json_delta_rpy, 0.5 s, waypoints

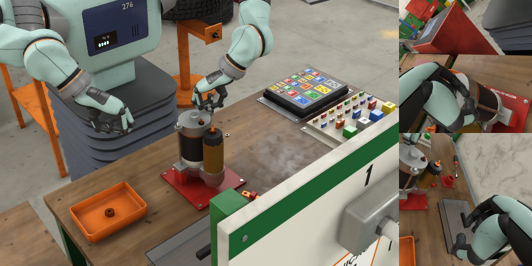R 447 -219 252, 1 0 -100, 76 65 1, 6, tips 14 26 91, 15 53 92, 5 36 62. L 418 43 179, 0 0 -100, 48 88 0, 1, tips 16 -28 91, 15 -46 92, 5 -37 53. Base. Camera 1133 -520 795, -64 48 -60, 62 79 -3

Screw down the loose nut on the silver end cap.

{"right": {"position": {"x": -0.7, "y": -0.4, "z": 0.4}, "thumb": {"thumb_x": -0.1, "thumb_y": 0.1, "thumb_z": 0.0}, "index": {"index_x": -0.2, "index_y": -0.2, "index_z": -0.1}, "middle": {"middle_x": 0.0, "middle_y": 0.2, "middle_z": 0.3}}, "left": {"position": {"x": 1.1, "y": 0.6, "z": -0.2}, "rotation": {"roll": -0.2, "pitch": 0.1, "yaw": -3.9}, "grip": 0.09, "thumb": {"thumb_x": 0.0, "thumb_y": 4.4, "thumb_z": -0.2}, "index": {"index_x": -1.0, "index_y": -5.8, "index_z": 0.0}, "middle": {"middle_x": 0.0, "middle_y": 0.0, "middle_z": 1.0}}, "base": {"forward": 0.0, "left": 0.1, "turn_left": 0.0}}
